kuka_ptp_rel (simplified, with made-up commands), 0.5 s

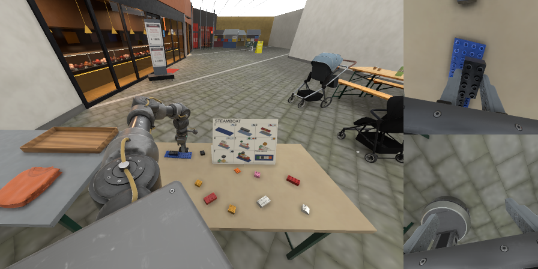R joints 106 52 -121 106 -70 4 142, 486 -399 162, 0 0 -100, 0 -100 0, 110. L joints 85 77 -111 65 -65 10 42, 378 717 74, 0 -1 -100, -62 -78 0, 31. Torso joints 756. Base. Head 56 36. Camera 98 73 698, 45 67 -59, 83 -55 0

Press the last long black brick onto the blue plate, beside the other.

R: PTP_REL {A1 0.40, A2 0.01, A3 0.10, A4 0.19, A5 -0.35, A6 0.25, A7 0.16}
L: PTP_REL {A1 3.19, A2 -1.19, A3 -8.22, A4 -2.63, A5 3.97, A6 3.94, A7 -0.08}
L: GRIP(21.7)
SET_torso({t1 -3.0})
